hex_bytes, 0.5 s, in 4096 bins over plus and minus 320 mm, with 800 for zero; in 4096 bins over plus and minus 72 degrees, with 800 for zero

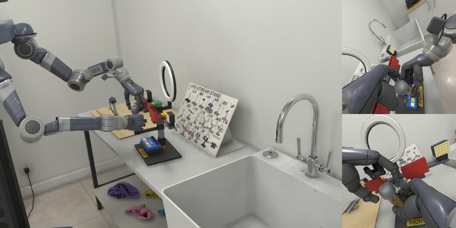R -216 626 1590, -7 42 90, 100 0 7, 18, tips 15 29 124, 20 61 126, 4 62 125, -12 57 121, -27 58 109. L -218 567 1596, -1 100 0, -81 -1 58, 47, tips 16 -16 125, 24 -78 125, 6 -77 125, -10 -40 61, -22 -40 55. Base. Camera 828, -3 36 93, 100 8 0

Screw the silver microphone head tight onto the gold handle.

7FF8017FE800800800F8B8008008008008008008008008008018098038008008007FD7FC8027FC804183832800800800800800800800800800801802812804804810800800800
